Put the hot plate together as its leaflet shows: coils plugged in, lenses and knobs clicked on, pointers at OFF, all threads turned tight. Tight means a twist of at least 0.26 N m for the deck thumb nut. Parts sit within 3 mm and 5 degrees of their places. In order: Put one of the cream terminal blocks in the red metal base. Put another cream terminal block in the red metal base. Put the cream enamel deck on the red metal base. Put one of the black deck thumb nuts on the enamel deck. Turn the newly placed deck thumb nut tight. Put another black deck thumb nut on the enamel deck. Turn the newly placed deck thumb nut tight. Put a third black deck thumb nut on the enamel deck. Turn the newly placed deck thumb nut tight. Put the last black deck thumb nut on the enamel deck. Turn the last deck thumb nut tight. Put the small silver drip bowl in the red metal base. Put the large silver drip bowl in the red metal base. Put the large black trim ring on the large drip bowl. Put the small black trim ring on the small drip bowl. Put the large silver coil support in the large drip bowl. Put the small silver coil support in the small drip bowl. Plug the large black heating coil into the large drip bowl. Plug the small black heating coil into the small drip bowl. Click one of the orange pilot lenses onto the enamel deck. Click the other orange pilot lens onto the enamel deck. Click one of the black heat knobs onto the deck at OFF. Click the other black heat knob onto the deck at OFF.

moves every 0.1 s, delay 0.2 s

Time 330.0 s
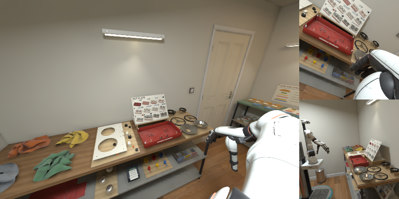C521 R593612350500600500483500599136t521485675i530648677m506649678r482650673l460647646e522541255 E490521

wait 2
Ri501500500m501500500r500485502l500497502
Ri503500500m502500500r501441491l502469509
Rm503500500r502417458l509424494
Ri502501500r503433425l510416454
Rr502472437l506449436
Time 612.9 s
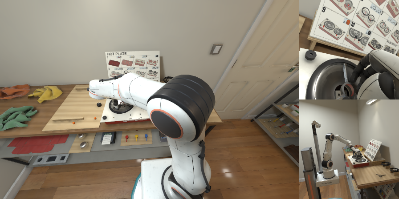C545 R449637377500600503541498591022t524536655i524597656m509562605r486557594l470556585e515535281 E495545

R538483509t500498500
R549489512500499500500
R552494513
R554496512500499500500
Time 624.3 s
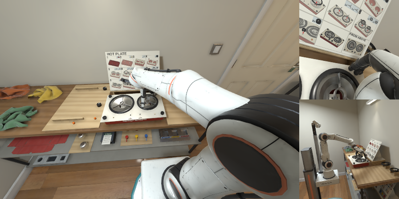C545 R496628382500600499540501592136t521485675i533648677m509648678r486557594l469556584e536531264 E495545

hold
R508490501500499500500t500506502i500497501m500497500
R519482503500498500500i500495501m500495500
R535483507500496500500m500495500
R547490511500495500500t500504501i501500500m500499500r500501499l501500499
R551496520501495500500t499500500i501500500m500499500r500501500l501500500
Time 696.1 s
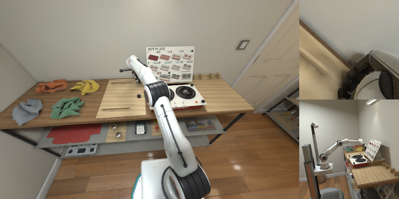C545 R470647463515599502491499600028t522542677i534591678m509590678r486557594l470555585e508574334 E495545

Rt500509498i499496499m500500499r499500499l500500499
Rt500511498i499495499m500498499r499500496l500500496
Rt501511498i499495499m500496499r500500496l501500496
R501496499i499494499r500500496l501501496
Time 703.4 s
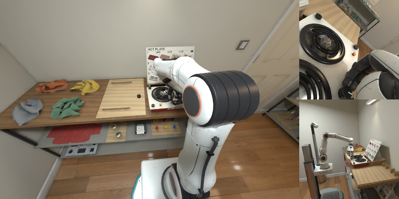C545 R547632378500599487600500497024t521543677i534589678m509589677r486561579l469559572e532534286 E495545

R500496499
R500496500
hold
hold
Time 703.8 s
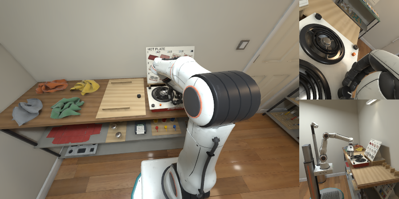C545 R547631378500599486600500497024t522544677i534589678m509589678r486561579l469559572e532534286 E495545

R501497499t501509498i499495499m500496499
Rt500499500i500499500m500499500
Ri500501500m500501500
Rt500499500i500502500m500502500
Rt500499500i500502500m500503500
Rt500498500i500503500m500503500
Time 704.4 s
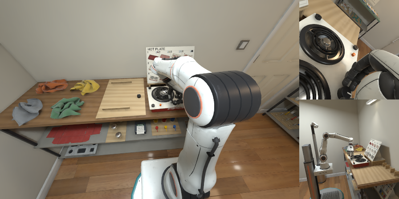C545 R547630378500599486600500497027t522542677i534591678m509590678r486561579l469559572e532534286 E495545

Rt500497500
Rr500499502l500499502
Rm500501500r500495505l501496504
Rr500498509l500499506
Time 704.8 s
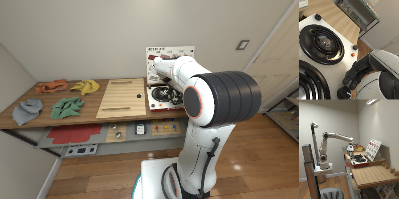C545 R547630378500599486600500497032t521540677i534594678m509593678r486561579l469559572e532534286 E495545

R500493500r500499505l501499504
R499481500r500500503l501499508
R493476503501492500500t500496500i500505500m500505500r500500503
R483482507501479500500r500500503l501499504
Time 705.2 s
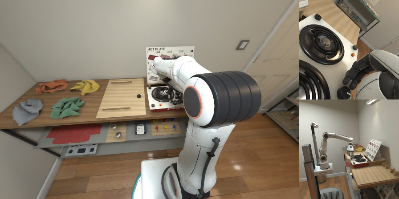C545 R547629378500599486600500497034t521539677i534594678m509594678r486558587l469557578e532534285 E495545

R475489510501471500500r500500503l501500502
R471493512502468501500r500500503
R469496513502467502500t500499500r500500503
R468497514503467502500
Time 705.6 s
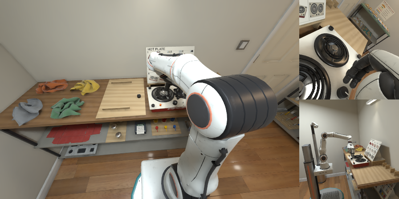C545 R539621382504599488596499529042t521535677i534599678m509599678r486557591l470555585e532532277 E495545

R468498514503468502500
R467498514502468502500
R466499515502468503500
R466500516502468504500
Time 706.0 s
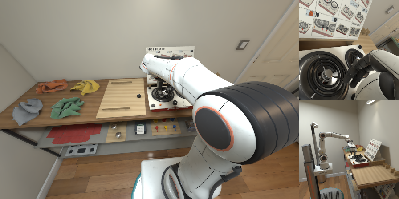C545 R524620388508599492570500571043t521534677i534599678m509599678r486557593l470555585e533531271 E495545

R467499516503468504500
R467498516503468504500
R468499515502469504500
R469501515501470504500
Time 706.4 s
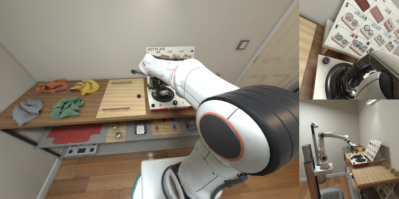C545 R511621395508600496533501594043t521534677i534599678m509599678r486557593l470555585e534531270 E495545

R471503514501471504500
R474507513501473504500
R477509512501475504500
R478514511500475504500
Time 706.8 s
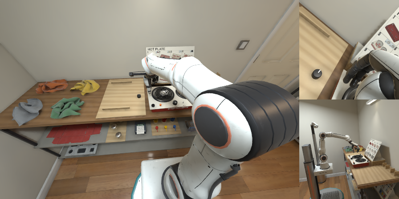C545 R495622402506600500483501598043t521534677i534599678m509599678r486557593l470555585e532532276 E495545

R479518511500476504500
R480520511500476504500
R482522510500478504500
R484521508500481503500
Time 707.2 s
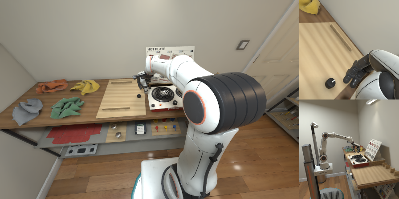C545 R485629407504600500447502585043t521534677i534599678m509599678r486557593l470555585e530534287 E495545

R491512504501489503500
R498503501
hold
hold
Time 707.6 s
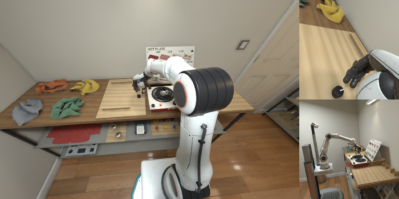C545 R480636410501600501429500570043t521534677i534599678m509599678r486557593l470555585e529537295 E495545

R496511502499501500500
R491522504
R492526502
R497522500t500504500i500496500m500497500
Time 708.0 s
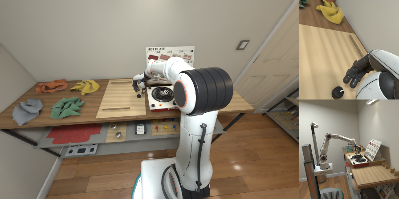C545 R478639411501600500430501571043t521534677i534599678m509599678r486557593l470555585e527538298 E495545

R500513499t500506500i500494500m500494500
R501504499i500494500
Rt500505500i500494500m500494500
Rt500505500i500494500m500494500
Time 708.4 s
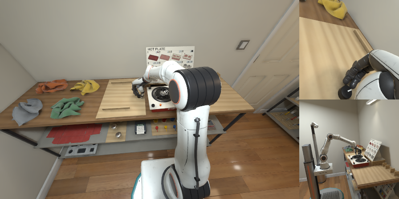C545 R477647411501600500430501571037t521538677i534595678m509596678r486557593l470555585e527540300 E495545

Ri500494500m500494500
Rt500501499i499498499m500499499
Rt501507498i499496498m500498498r500500499l500500498
Rt501514497i499494498m500496498r500500496l500500496
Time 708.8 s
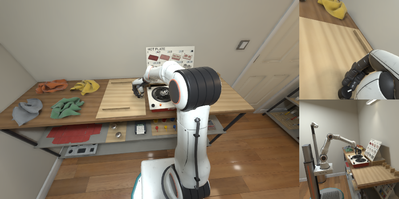C545 R477647412501600500430500571027t521541677i534590679m509589679r486557593l470555585e527540300 E495545

Rt502517496i499492498m500494498r500500496l501500496
R501497499r500500496l501501496
R501487499500501500500i498491498m500492498r500500496l501501496
R503474498500503500500r500501496
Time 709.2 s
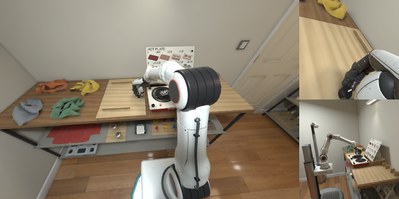C545 R477647411501600500430500571025t521543677i534589678m509589678r486557589l470556581e527540300 E495545

R510465495500512500500r500501496l500501497
R518462493500521500500m499493497r500501496l500501497
R522465491500525500500
R523470491500525499500r499501497l500501497
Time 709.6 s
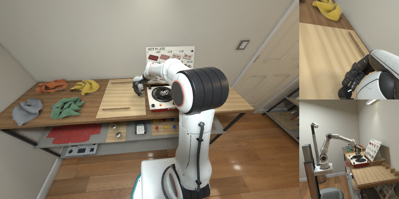C545 R479638411500600500436500577025t521542677i534589679m509589678r486558585l470557577e528537294 E495545

R523473491500525499500
R524476490500526499500r499502498l500501498
R526480489499527498500
R528484489499529498500
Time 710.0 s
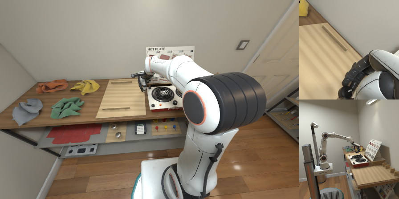C545 R489623407498600501474499597025t521542677i534589679m508588678r486559581l469558573e532532278 E495545

R531489488500531498500m500494498r500502499
R532494487500531498500
R533497487499532498500
R533500487498531498500
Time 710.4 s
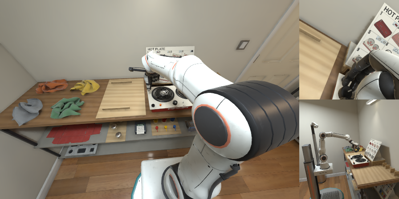C545 R501617402498600501519499598025t521542677i534589679m509588678r486561580l469559572e533531271 E495545

R533500487499531498500
R533500487499532498500
R533500486498531498500
R533501487498531498500
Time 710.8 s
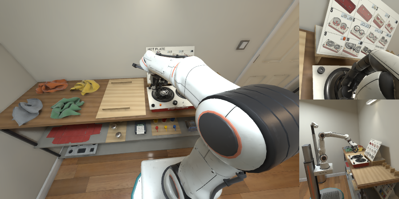C545 R516616396498600502562500578025t521542677i534589679m509588678r486561580l469559572e533531271 E495545

R533501487499532499500
R533501487498532499500
R533501486498532499500
R532503487498531499500
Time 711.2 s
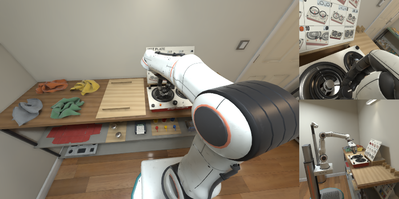C545 R530616391499600502591500541025t521542677i534589679m509588678r486561580l469559572e532532275 E495545

R531504488498531499500
R530505489498531499500t501516495
R529506488498532499500
R529507488498532499500
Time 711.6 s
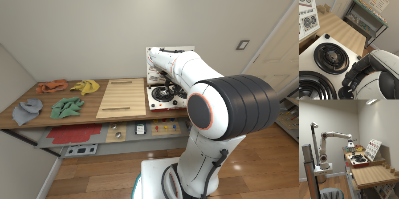C545 R544617386499600502600501495025t521542677i534589679m509588678r486561580l469559572e532533283 E495545

R527508489499531500500
R523508491499528500500
R518507492498522500500
R511505495498514500500
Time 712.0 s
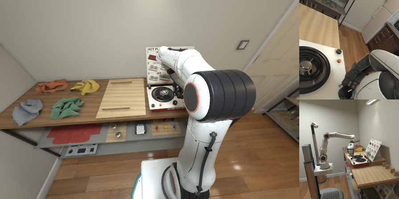C545 R555620381500600502589501454025t521542676i534589679m509589678r486561580l469559572e533535290 E495545

R504502498
hold
R501499499
R501500499
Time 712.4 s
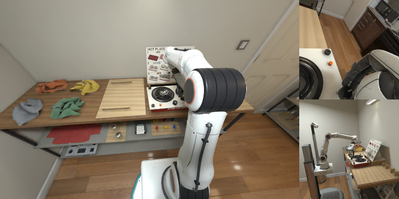C545 R560622379500600500576500435025t521542676i534589679m509589678r486561580l469559572e535537295 E495545

R505504499500501499500
R510509498500502499500
R509512499
R505512499500501500500
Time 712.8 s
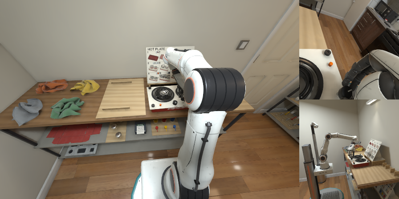C545 R562624379501600500576499434025t521542676i534589679m509589678r486561580l469559572e535537296 E495545

R502508499
R501504499
R500501499
R499500499
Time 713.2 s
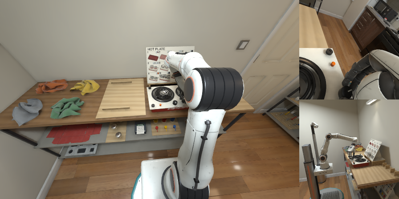C545 R563628379501600500575499434025t521542676i534589679m509589678r486561580l469559572e535538297 E495545

R499499498
R500500497
R502500498
R503500500
